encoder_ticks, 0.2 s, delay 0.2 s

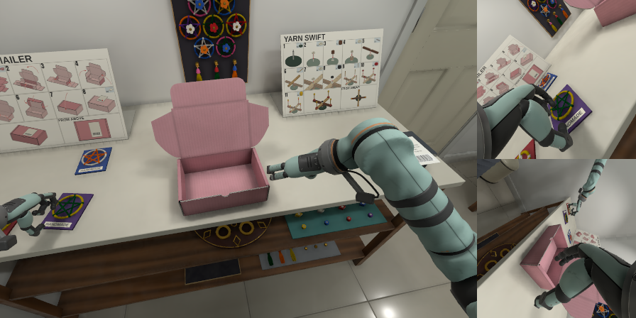R joints 43 39 -17 117 92 -96 -20, 510 -120 919, 50 1 -86, -2 100 0, 70, tips 12 -2 104, 18 81 106, 3 80 105. L joints -1 96 -17 110 60 -26 50, 456 466 820, 11 -1 -99, -99 4 -11, 23, tips 13 -15 90, 14 -64 92, 5 -37 63. Torso joints 197. Base. Head 0 35. Camera 176 1 1318, 70 0 -72, 0 -100 0
2542,2489,1855,3384,3090,961,1820,70,12,-2,104,18,81,106,3,80,105,2033,3145,1857,3295,2732,1757,2617,23,13,-15,90,14,-64,92,5,-37,63,197,0,0,2048,2047,2449

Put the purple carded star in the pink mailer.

2542,2489,1855,3384,3090,961,1820,69,12,-2,104,18,81,105,3,80,105,2060,3082,1828,3267,2708,1744,2591,23,13,-15,90,13,-64,91,5,-37,63,197,0,0,2048,2047,2450
